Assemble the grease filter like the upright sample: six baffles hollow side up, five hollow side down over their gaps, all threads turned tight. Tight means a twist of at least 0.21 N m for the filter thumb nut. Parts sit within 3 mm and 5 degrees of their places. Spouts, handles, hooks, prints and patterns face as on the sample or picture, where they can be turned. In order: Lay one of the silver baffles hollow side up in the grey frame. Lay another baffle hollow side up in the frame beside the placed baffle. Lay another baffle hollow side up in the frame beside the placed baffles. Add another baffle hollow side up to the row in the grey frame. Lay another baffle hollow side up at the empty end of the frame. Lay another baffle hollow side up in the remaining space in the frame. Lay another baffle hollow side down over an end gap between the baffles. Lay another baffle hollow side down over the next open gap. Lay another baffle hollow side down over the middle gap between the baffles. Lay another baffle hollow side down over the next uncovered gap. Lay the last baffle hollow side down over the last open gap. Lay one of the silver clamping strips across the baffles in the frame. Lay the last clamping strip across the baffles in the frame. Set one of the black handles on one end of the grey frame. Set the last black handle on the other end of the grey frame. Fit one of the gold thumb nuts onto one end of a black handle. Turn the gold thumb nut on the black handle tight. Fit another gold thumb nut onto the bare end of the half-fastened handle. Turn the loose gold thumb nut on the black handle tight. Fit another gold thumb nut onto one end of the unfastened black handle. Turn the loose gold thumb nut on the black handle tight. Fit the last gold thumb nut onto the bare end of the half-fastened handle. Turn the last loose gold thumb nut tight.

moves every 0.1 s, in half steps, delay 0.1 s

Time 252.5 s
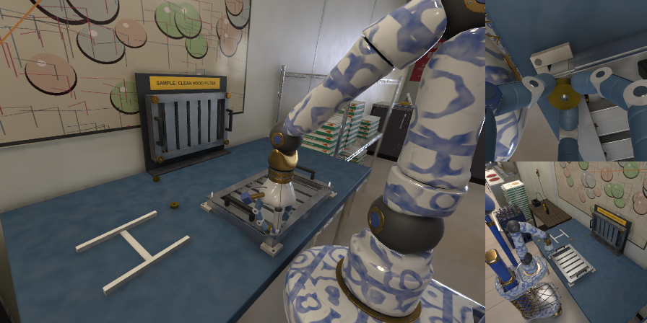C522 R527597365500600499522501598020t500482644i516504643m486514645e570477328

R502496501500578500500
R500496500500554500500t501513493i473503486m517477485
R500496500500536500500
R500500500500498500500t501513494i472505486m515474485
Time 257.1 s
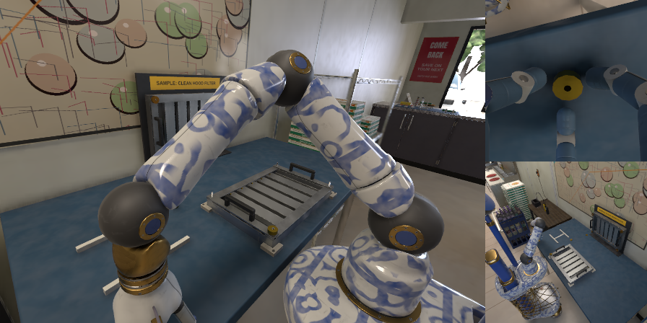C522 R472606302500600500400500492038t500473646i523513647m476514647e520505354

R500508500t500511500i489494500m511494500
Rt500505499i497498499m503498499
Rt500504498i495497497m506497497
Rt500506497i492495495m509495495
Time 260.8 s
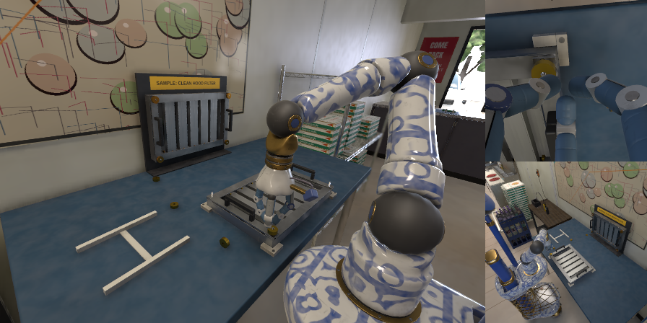C522 R524587360500600501403500477008t500487646i510505645m490506645e596498384

hold
R479496504500508500500t500494500i506504500m494503500
R454492507500518500500t500488500i510506500m489506500
R423494511500530500500t500487500i511507500m488506500
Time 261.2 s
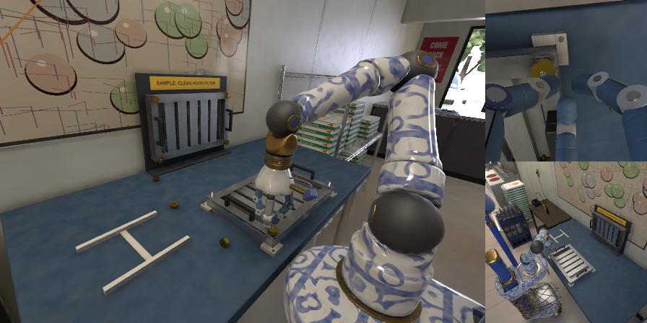C522 R521586360500600501402501481017t500483647i514508647m487508646e592496382

R407506513499538502500
R407534513499538502500e399490492
R424558512500532500500i502501500m498501500e404510507
R451560507502520501500
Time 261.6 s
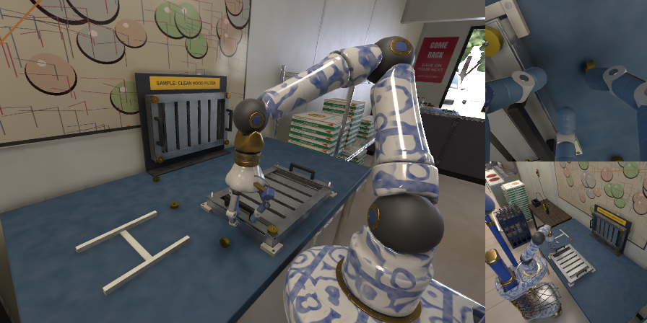C522 R502590363501600500400501507039t500472647i523514647m476513646e571494381

R475550503501510503500
R493530500
hold
R500500500
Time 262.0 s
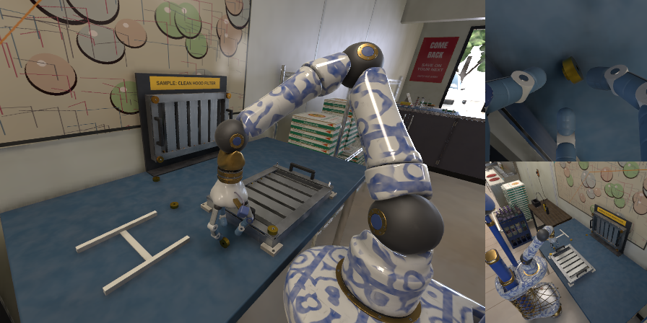C522 R497599364500600500401500514040t500472647i524514647m476514646e565496382

hold
R500502500
R502510501
R504518505500498500500
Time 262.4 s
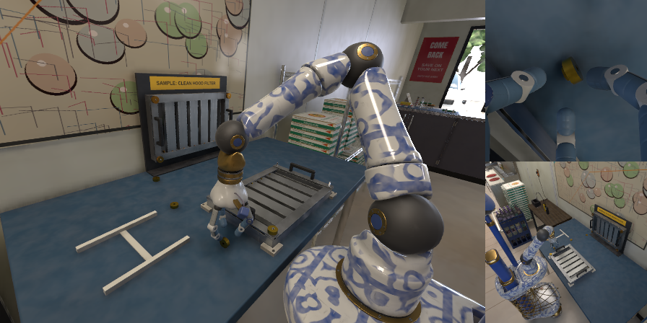C522 R497600364500600500401500514040t500472647i524514647m476514646e564496383

R504522505
R502522504
R501518503
R502510504
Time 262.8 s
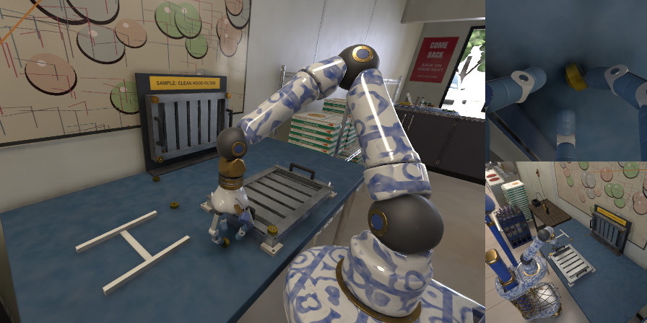C522 R498604365500600500401500513040t500472647i524514647m476514646e563497384

R506502506
R506496509
R506494509
R506494509
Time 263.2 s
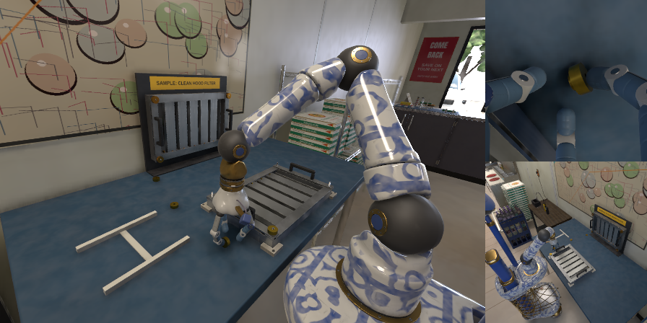C522 R499604367500600500401500513040t500472647i524514647m476514646e564497384

R506494509
R506496509
hold
hold
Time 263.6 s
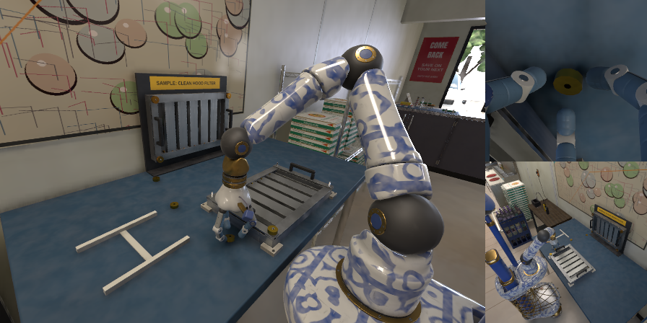C522 R500604368500600500401500513040t500472647i524514647m476514646e566497384

hold
hold
R497506498
R493512496
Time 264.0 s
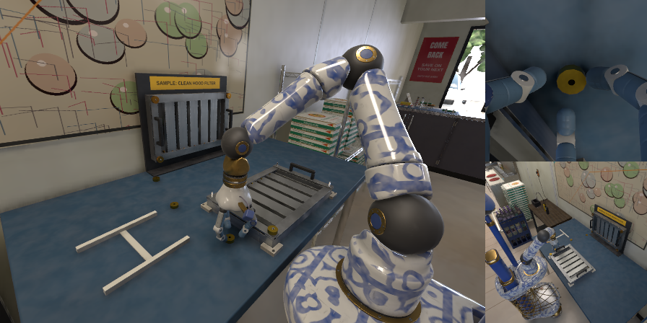C522 R500604368500600500401500513040t500472647i524514647m476514646e566497384

R495516497e486510510
R498516499t500503500i498498500m502499500
R500512500t500509500i493495500m507496500
Rt500512500i490494500m510494500
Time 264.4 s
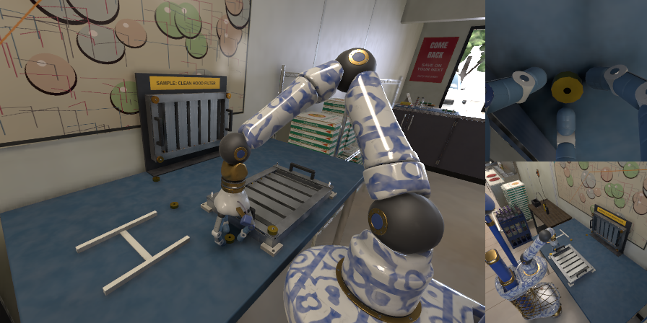C522 R499607368500600500401500513034t500475647i522513647m478513646e563499386

Rt500511500i490494500m510494500
Rt500502499i496498498m503498499
Rt500504497i493495495m505497496
R500502500t500505496i492495494m506497495
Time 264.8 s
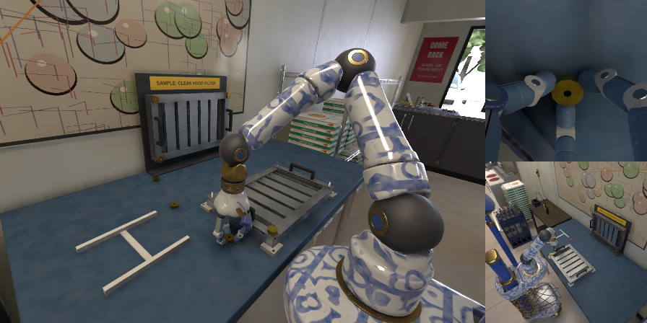C522 R499607368500600500401500513023t500481647i517510647m483509646e563499386

Rt500505497i494496496m505498497
R500498500
R500486500t500504498
R502474501i494495497
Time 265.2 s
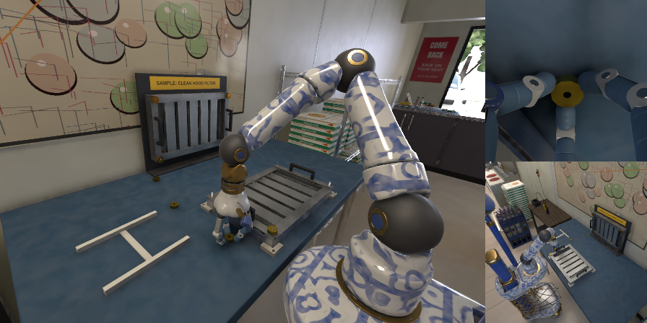C522 R499607368500600500401500513022t500481646i517510646m483509645e564498385

R502472501
R500474500
R498484499
hold
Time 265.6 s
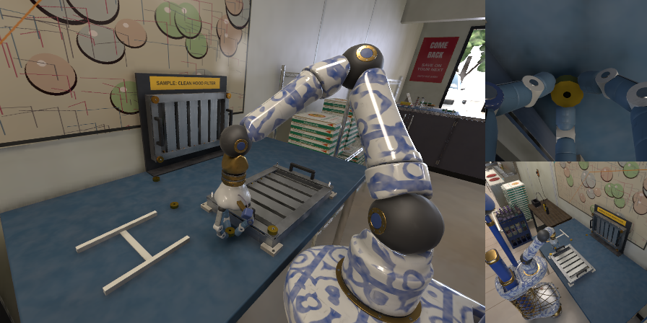C522 R499602367500600500401500513022t500481646i517510646m483509645e566496384

hold
Rt500506497i492494496m507498497
R502496501500498500500t500507497i491494496m508497497
R498476508500488500500
R492452516500474500500e524504507
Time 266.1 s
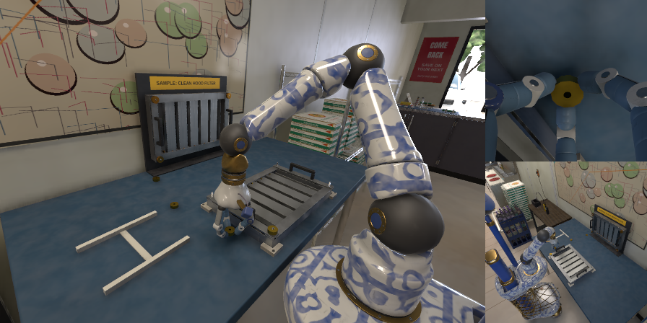C522 R499600368500600500400500509022t500482645i518510646m484509645e567496384

R487430529500454500500t500505498i492494496m505497497e531512519
R482420541500436500500t500506498i491494496m506497497e527522528
R480432548500422500500m507496497e515532537
R476450554500414500500i491493495m507497497e502542543
